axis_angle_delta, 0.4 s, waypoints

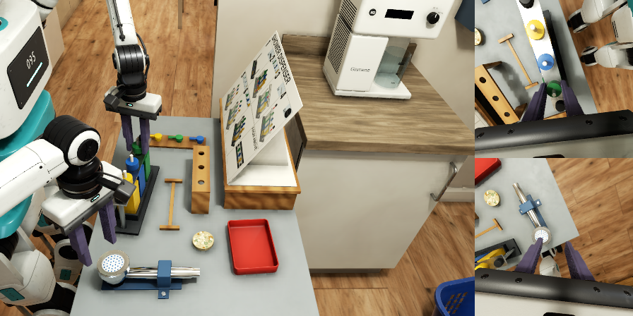R 315 -321 1013, 0 0 -100, -59 -81 0, 50. L 345 41 961, 0 1 -100, -96 28 0, 32. Base. Camera 481 -770 1638, 13 75 -65, 99 -8 10

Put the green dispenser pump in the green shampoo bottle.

right position: 0.0 0.0 0.0; rotation: -0.16 0.99 0.00 0.1
left position: -0.1 0.1 -0.1; rotation: 0.00 0.01 -1.00 35.1; gripper: 2.2
base: 0.0 0.0 0.0
